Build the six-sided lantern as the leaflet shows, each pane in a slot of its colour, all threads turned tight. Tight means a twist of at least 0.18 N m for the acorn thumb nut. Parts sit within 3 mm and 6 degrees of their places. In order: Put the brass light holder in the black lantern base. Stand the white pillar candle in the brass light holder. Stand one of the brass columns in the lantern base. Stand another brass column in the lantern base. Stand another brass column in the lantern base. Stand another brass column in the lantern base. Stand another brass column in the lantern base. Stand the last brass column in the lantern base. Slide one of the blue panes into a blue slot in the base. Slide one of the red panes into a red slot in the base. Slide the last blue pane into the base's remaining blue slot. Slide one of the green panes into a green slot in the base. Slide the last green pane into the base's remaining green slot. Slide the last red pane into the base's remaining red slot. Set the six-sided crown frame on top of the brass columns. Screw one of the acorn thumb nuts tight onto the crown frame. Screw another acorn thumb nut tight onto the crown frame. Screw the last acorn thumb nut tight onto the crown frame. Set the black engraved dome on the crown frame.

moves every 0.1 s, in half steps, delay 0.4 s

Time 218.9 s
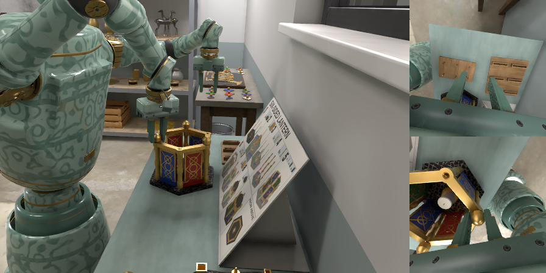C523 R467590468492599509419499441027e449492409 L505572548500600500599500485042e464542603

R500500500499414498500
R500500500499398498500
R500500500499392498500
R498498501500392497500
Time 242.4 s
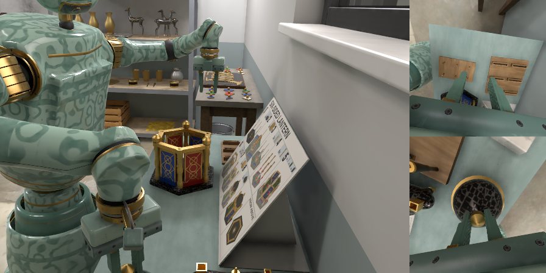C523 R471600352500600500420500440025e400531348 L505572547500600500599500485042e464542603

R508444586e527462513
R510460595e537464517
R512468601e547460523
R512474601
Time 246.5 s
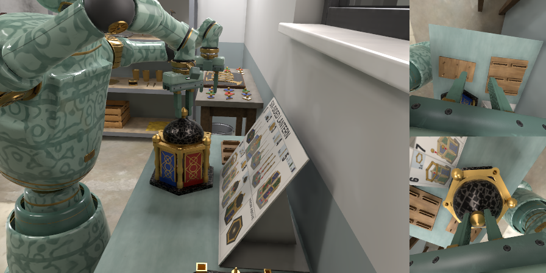C523 R486574477500600500421500439026e455498415 L505572548500600500599500485042e464543602

R499484498
R499456498
R497434490
R492424469
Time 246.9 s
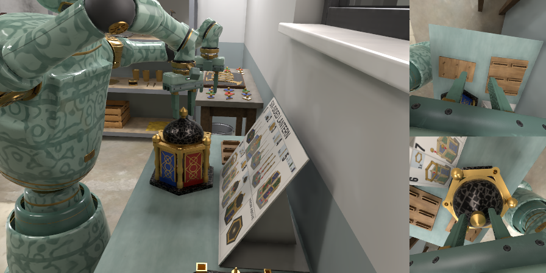C523 R486574478500600500421500439042e455499415 L505572548500600500599500485042e464543602

R489438444
R485472419 L499498498
R482500404
R481512400
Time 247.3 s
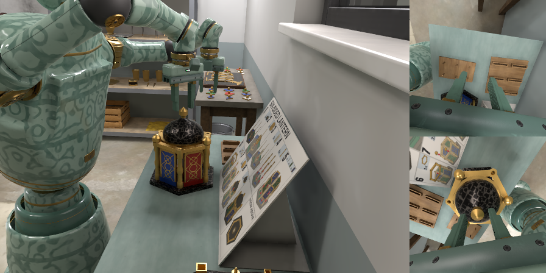C523 R486566477500600500421500439042e452495414 L505572548500600500599500485042e464543602

R481514403
R482516401
R481518400
R481516400
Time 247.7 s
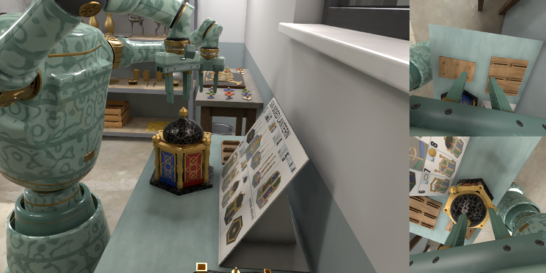C523 R483559460500600500421500439042e445491399 L505572547500600500599500485042e464543602

R482518404
R482526404
R485536422
R491546450
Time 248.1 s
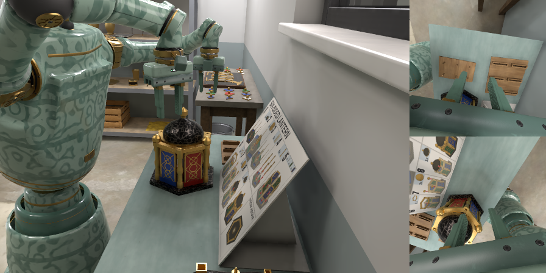C523 R479562439500600501421500439042e437495381 L505572547500600500599500485042e464543602

R495542476
R498520494
hold
hold
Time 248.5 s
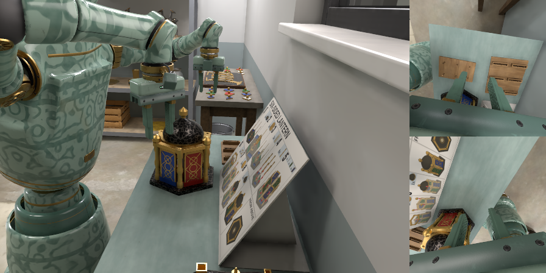C523 R476568419500600501421500439042e427502367 L505572547500600500599500485042e464543602

hold
hold
hold
hold
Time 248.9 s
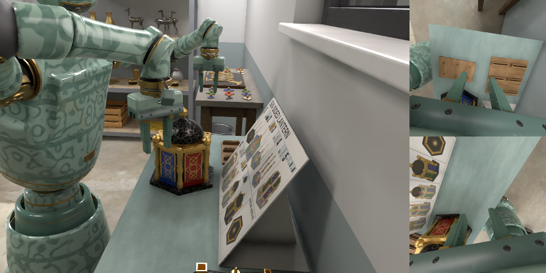C523 R475573416500600500421500439042e426505364 L505572547500600500599500485042e464543602

hold
hold
hold
hold
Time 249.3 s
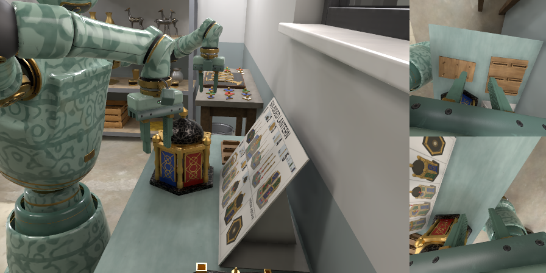C523 R475573416500600500421500439042e426505365 L505572547500600500599500485042e464543602

hold
hold
hold
hold
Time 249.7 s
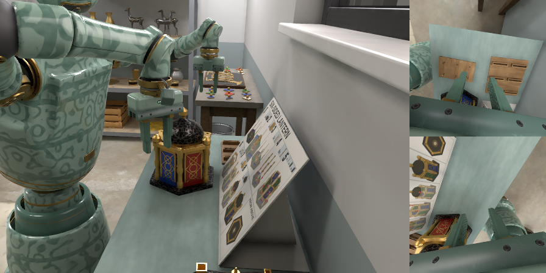C523 R475573416500600500421500439042e426505365 L505572547500600500599500485042e464543602

done
